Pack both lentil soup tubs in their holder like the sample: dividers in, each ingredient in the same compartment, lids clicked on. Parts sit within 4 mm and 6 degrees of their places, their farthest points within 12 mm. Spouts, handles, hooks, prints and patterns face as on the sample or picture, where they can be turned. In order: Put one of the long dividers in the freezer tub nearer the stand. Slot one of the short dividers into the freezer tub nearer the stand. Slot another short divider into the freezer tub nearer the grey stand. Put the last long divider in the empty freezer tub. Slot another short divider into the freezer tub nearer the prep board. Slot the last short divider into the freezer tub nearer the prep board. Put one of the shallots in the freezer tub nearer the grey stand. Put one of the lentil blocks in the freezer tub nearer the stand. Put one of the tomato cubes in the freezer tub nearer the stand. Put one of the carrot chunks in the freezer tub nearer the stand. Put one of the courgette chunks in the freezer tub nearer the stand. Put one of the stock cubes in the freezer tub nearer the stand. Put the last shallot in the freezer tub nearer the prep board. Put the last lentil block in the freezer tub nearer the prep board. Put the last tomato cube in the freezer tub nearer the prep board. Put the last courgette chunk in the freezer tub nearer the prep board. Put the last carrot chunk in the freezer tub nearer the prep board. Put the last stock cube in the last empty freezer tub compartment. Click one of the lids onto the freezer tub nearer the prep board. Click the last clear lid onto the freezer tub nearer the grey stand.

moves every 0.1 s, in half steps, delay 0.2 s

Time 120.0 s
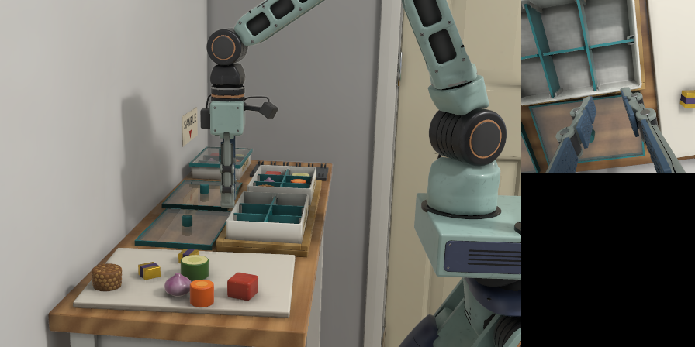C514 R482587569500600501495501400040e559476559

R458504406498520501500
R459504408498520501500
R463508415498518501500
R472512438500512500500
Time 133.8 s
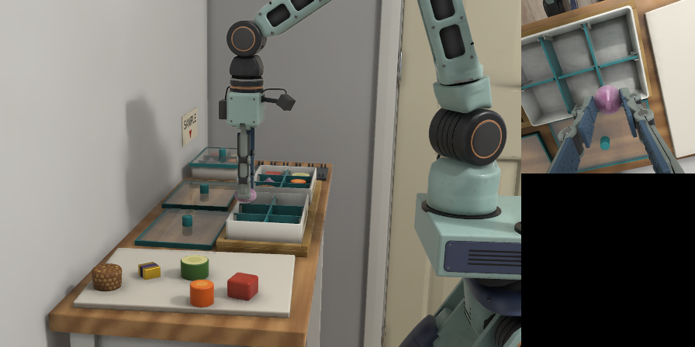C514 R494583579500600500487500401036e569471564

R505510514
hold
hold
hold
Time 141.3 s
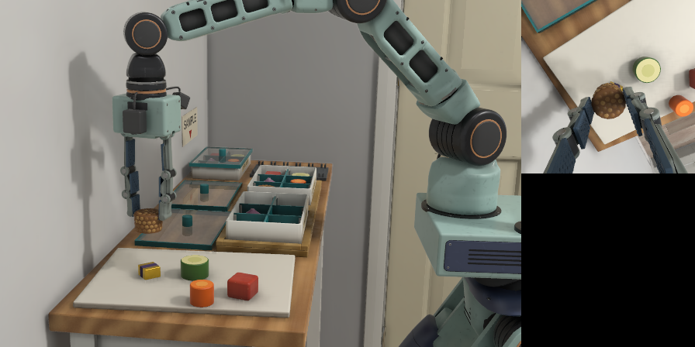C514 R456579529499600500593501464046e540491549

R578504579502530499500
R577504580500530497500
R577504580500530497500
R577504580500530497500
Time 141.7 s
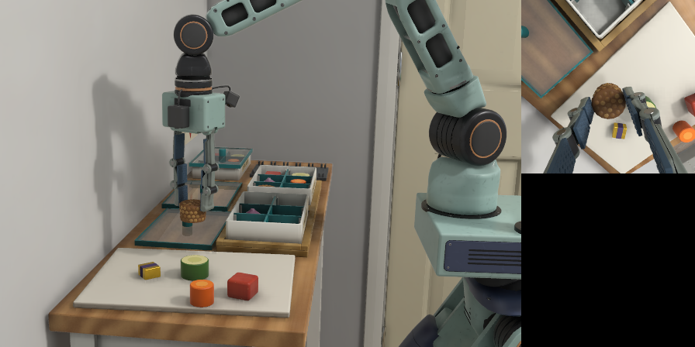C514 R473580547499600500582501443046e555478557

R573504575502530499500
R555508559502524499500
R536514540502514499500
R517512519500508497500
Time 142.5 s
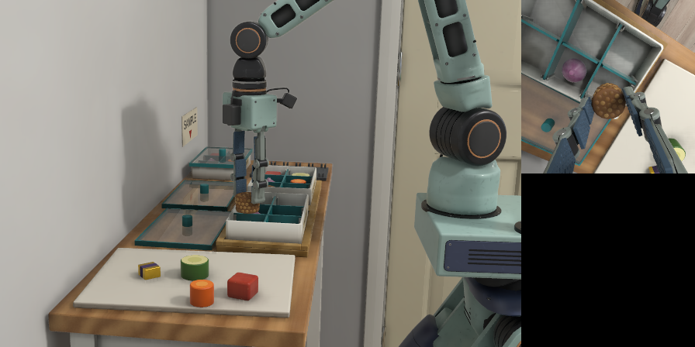C514 R494584570500600499561500421046e571470566

R500508500
R500518500
R500528500
R500534500
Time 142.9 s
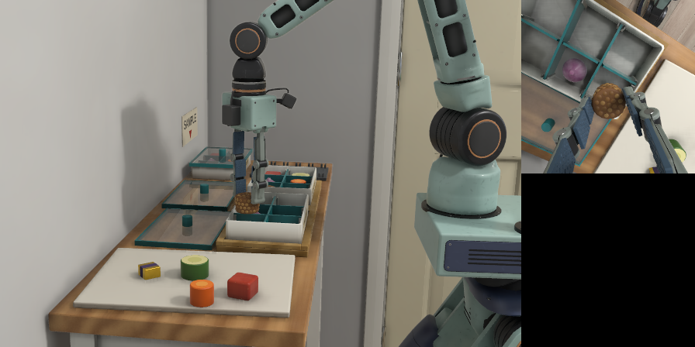C514 R494584570500600500561500421046e570471566

R498534501
R501528502500500500510
R501518502500500500504
hold
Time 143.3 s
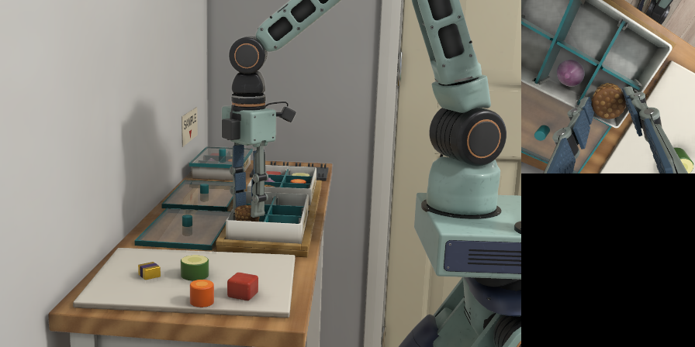C514 R494592570500600500561500421046e566472565

R499500498
hold
hold
R500482500
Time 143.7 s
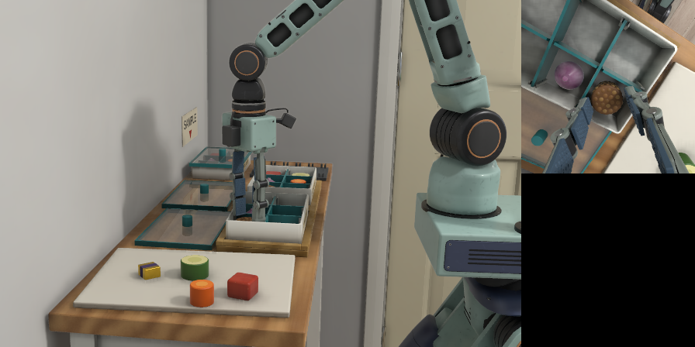C514 R494593570500600500561500421050e565472565

R500468500500502500500
R500476500500516500500
R499494498500530500500
R499500498500536500500
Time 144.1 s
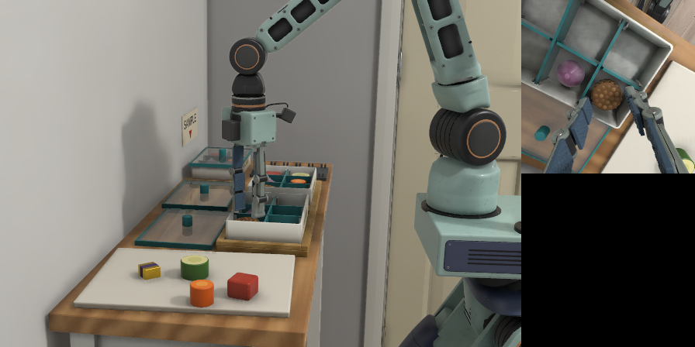C514 R494590570500600500561500420050e568472565

R499500498500538500500
R499500498500538500500
R497500500500538500500e499502488
R499500498500538500500
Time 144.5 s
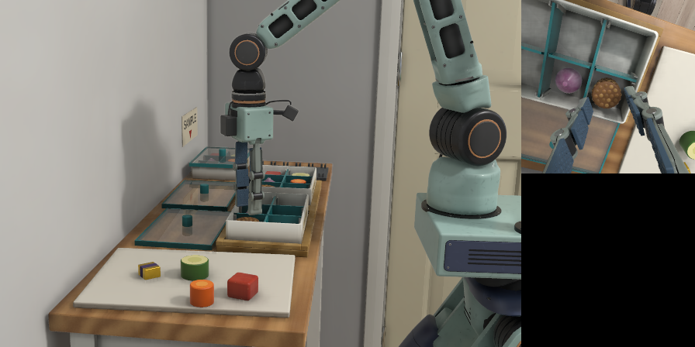C514 R494589570500600500538500408050e568471564

R499500498500538500500
R498500501500538500500
R499500498500536500500
R499500498500528500500
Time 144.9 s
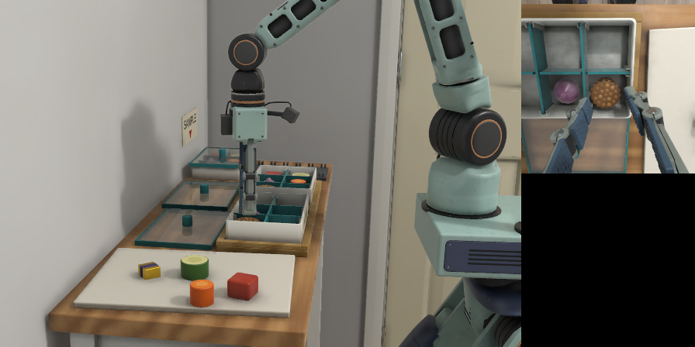C514 R494589570500600500510500400050e568472563

R500500500500518500500
hold
hold
hold
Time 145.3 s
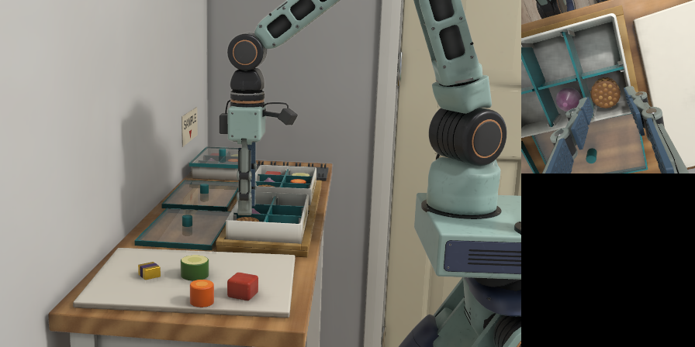C514 R493589569500600500488500401050e568472562

R501510504500500500460
R503522508500500500460
R502526506500500500460
R501526502500500500463
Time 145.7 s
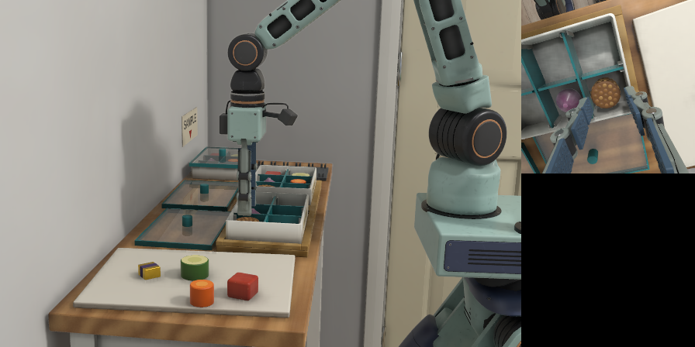C514 R494590570500600500487500401048e566472562

R500522500
R500514500
R502510499
hold
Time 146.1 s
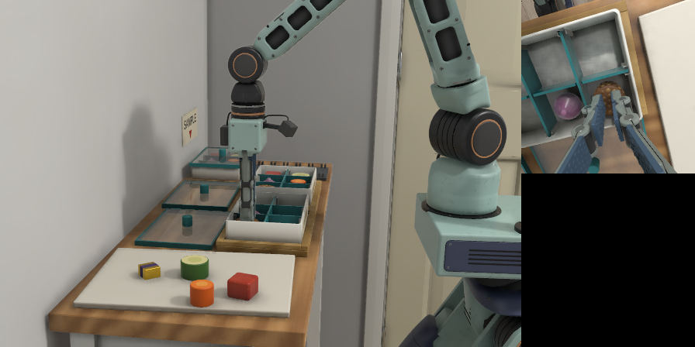C514 R494595570500600500487500401009e564473561

hold
hold
hold
R501506494
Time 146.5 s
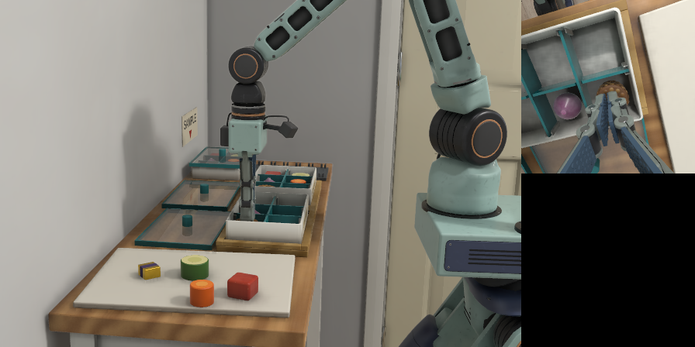C514 R494595571500600500487500401002e564473561

R501502492
R502502493
R502500499
R502490499
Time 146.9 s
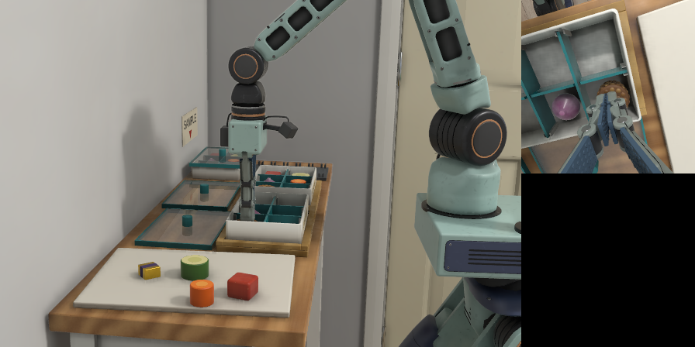C514 R494595569500600500488500401001e565473561

R500478500
R500472500
R500474500
R500484500
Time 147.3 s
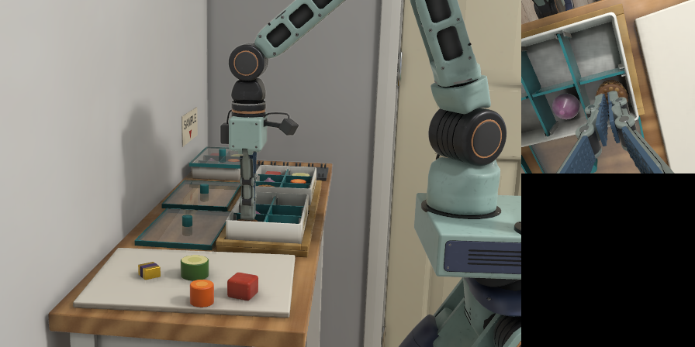C514 R494592569500600500487500401004e567472562

hold
R500500500
hold
R500502500
R501510494
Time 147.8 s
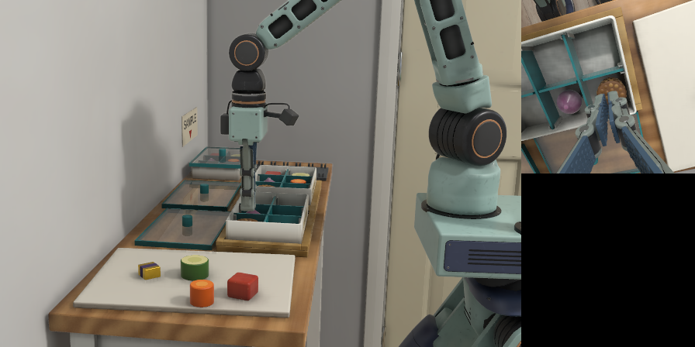C514 R494589569500600500487500401004e568472562

R500518490
R500524493
R500526497
R501520502
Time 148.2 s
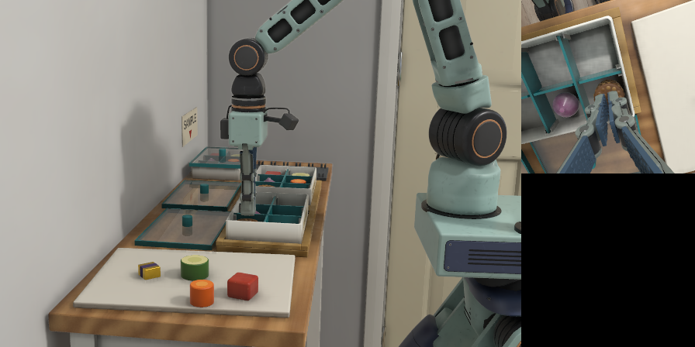C514 R494592568500600500487500401004e567472562

R500514500
hold
hold
R500504500
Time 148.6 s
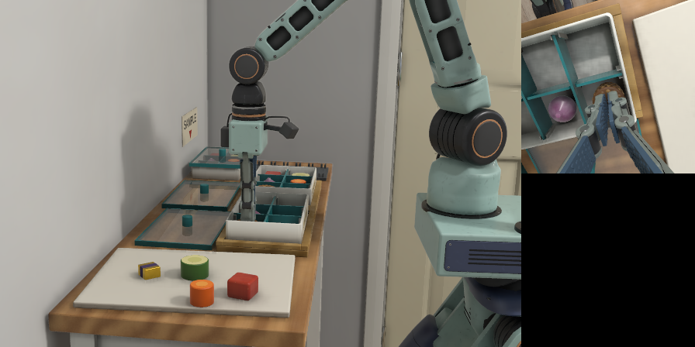C514 R494595568500600500487500401004e565473561

R500502503
R500502507
R500502510
hold
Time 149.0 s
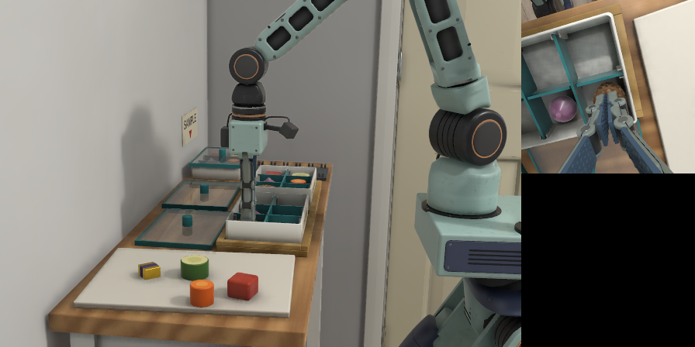C514 R494595569500600500488500401002e565473561

R501500502
R500490500
R500478500
R500472500
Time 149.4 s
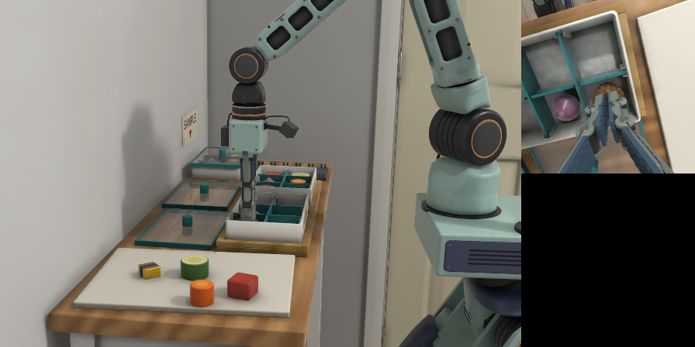C514 R494595570500600500487500401004e565473561

R500474500
R500484500
hold
hold
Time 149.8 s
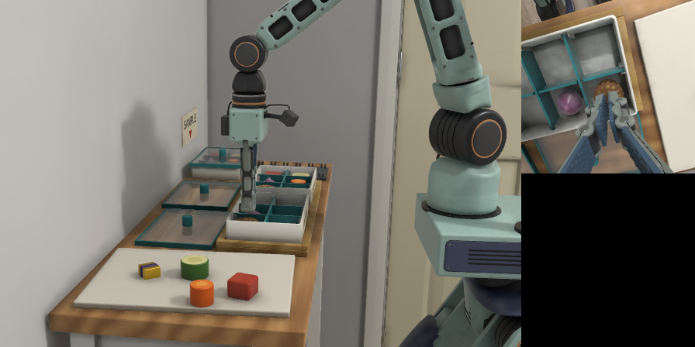C514 R494589570500600500487500401004e568472562

hold
R500486490500502500540
R498474474500504500540
R499480440500508500540
R501492409502510499534
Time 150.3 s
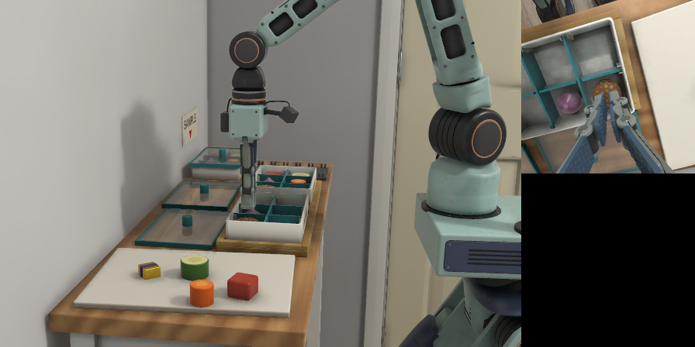C514 R494587568500600500486500401011e569471562

R500500392502512499500
R498504388500514500500
R500508389498514501500e494512456
R500508389498512501500
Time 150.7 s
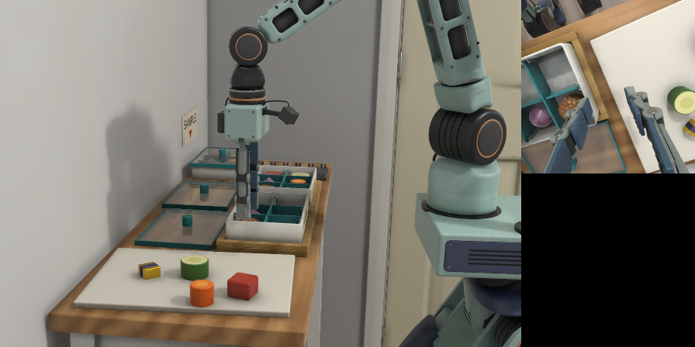C514 R494585548500600501478501402050e570472558

R500506389500512500500
R500506389500514500500
R499508390498514501500
R499510400497512500500
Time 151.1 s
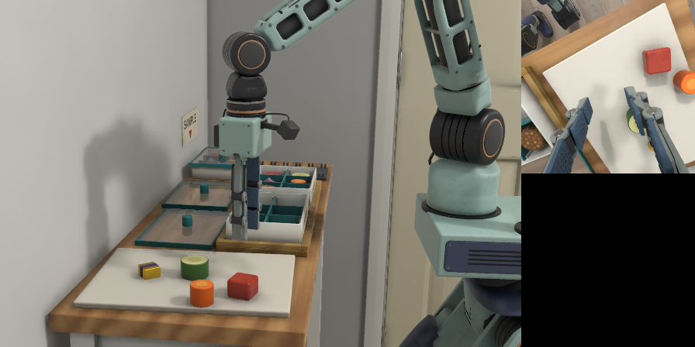C514 R494587523500600501468501405050e568475548

R501514426497508500500
R500516454498504501500
R500510480498502501500
hold
